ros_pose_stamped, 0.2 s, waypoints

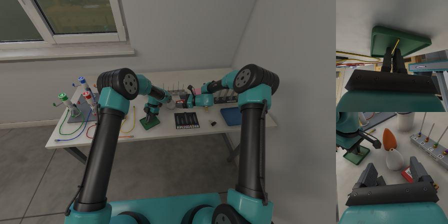R 717 -138 85, 40 85 -34, 91 -42 0, 80. L 617 82 25, -42 29 -86, -73 -67 13, 7. Camera 48 -6 739, 66 -5 -75, -7 -100 0
right_pose: {position: {x: 0.7170, y: -0.1375, z: 0.0855}, orientation: {x: -0.690, y: -0.441, z: -0.484, w: 0.308}}
right_gripper: {position: 0.0800}
left_pose: {position: {x: 0.6166, y: 0.0818, z: 0.0250}, orientation: {x: -0.875, y: 0.405, z: 0.262, w: 0.045}}
left_gripper: {position: 0.0074}

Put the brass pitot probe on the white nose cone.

right_pose: {position: {x: 0.7169, y: -0.1375, z: 0.0854}, orientation: {x: -0.690, y: -0.441, z: -0.484, w: 0.308}}
left_pose: {position: {x: 0.6164, y: 0.0818, z: 0.0245}, orientation: {x: -0.875, y: 0.405, z: 0.262, w: 0.045}}
left_gripper: {position: 0.0002}
